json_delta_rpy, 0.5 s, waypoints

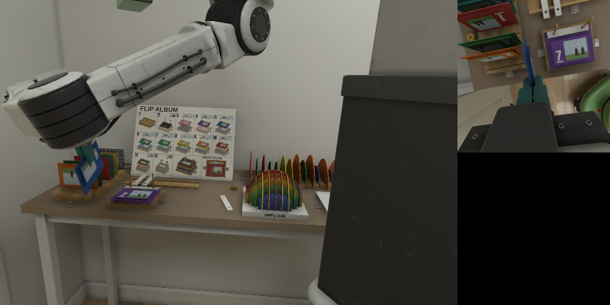R 672 291 136, 36 -24 -90, -55 -83 0, 7. Base. Camera -217 330 372, 84 -49 -25, -49 -87 4

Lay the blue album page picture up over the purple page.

{"arm": {"position": {"x": -20.6, "y": -43.6, "z": -1.3}, "rotation": {"roll": -32.6, "pitch": -0.7, "yaw": 28.2}, "grip": 0.00}}
